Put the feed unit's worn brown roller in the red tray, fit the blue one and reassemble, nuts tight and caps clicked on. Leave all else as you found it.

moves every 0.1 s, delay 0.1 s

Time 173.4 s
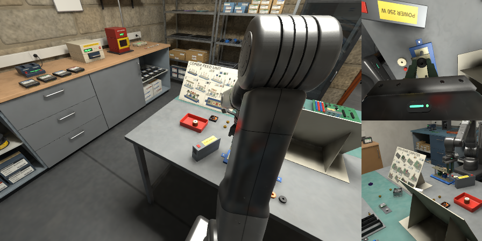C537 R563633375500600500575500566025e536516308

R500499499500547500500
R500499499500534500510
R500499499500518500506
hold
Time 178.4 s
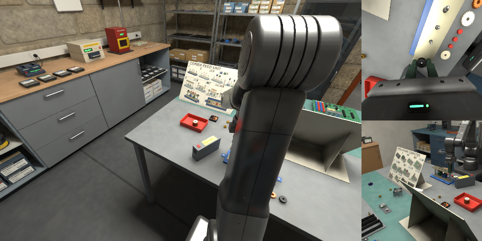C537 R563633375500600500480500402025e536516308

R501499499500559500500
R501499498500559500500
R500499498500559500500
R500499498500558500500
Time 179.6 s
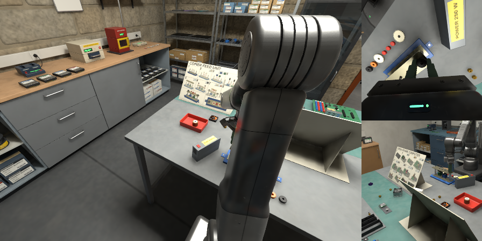C537 R563633375500600500474500597025e536516308

R499499499500559500500
R499499499500558500500
R499499499500558500500
R499499499500559500500
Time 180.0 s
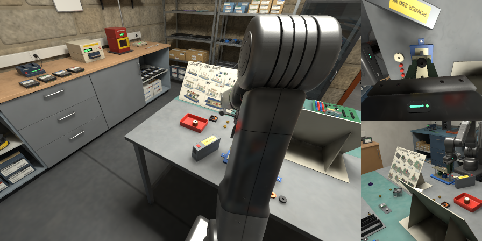C537 R563633375500600500558500581025e536516308

R500499499500557500500
R500499499500546500500
R500499499500533500510
R500499499500518500506
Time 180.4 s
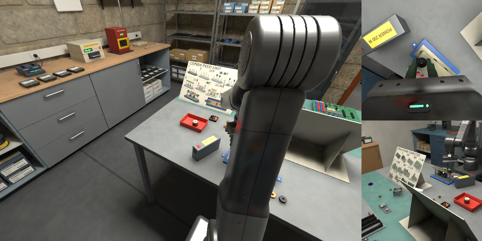C537 R563633375500600500598500519025e536516308

hold
hold
R500500500500498500500
R500500500500488500500
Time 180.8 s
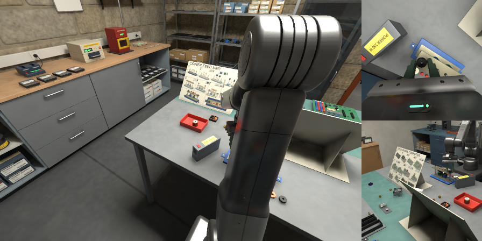C537 R563633375500600500600500509031e536516308

R500500499500475500500
R500499499500460500500
R500499499500448500500
R500499499500443501500
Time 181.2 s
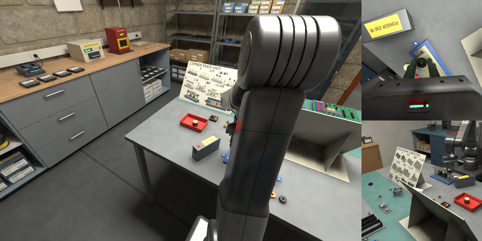C537 R563633375500600500585500553031e536516308

R500500499500442501500
R500500499500442500500
R500500499500442500500
R500499499500442500500
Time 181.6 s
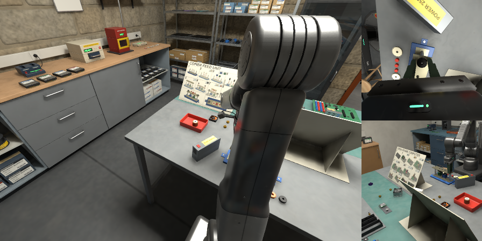C537 R563633375500600500514500599031e536516308

R500499499500442500500
R500499499500442500500
R500500500500442500500
R500500500500442500500
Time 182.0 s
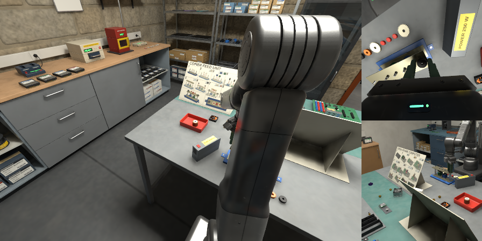C537 R563633375500600500432500573031e536516308

R500500499500442500500
R500499499500442500500
R500499499500442500500
R500499499500442500500
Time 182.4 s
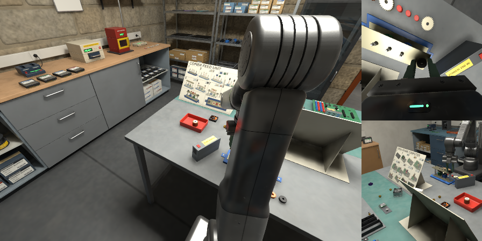C537 R563633375500600500400500494031e536516308

R500500499500442500500
R500500499500442500500
R500500499500442500500
R500499499500443500500
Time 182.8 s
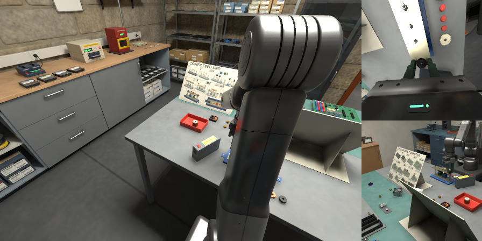C537 R563633375500600500441500419031e536516308

R500499500500443500500
R500499500500442500500
R500500499500444500500
R500500499500454500500
